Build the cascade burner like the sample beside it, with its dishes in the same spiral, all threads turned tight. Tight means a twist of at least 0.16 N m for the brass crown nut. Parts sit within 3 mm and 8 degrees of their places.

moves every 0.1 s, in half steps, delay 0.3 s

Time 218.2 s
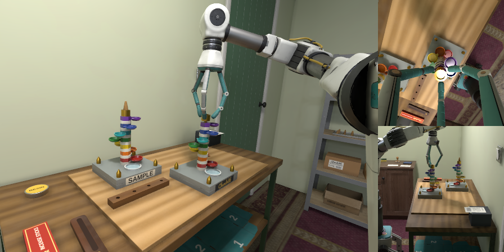C510 R516517411500600500582500442037t500475699i521512699m479513699e601462431

R502498496500366500500
R500498498500368500500e502512504
R500498498500368500500
R500498498500368500500
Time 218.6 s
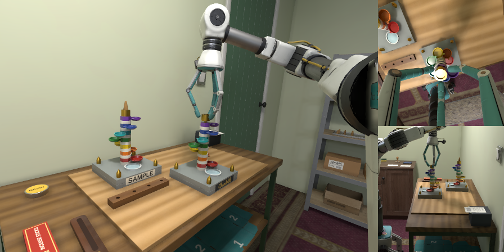C510 R516517411500600500598500520037t500475699i521512699m479513699e600464432

R500500496500368500500e502512504
R500498496500368500500
R500498496500368502500
R500498496500368500500
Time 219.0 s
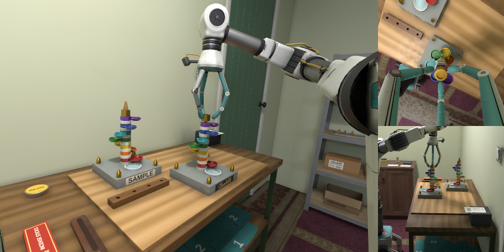C510 R516517411500600499553500585037t500475699i521512699m479513699e599466432

R500500498500368500500e502514504
R500498498500368500500
R500496496500368500500
R500496496500368500500e498508502
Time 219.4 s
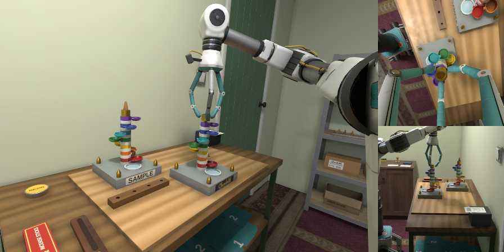C510 R516517411501600499475501597037t500475699i521512699m479513699e598468433

R500498496500370500500
R500498496500390500500
R502498496500416500500
R500500498500450500500
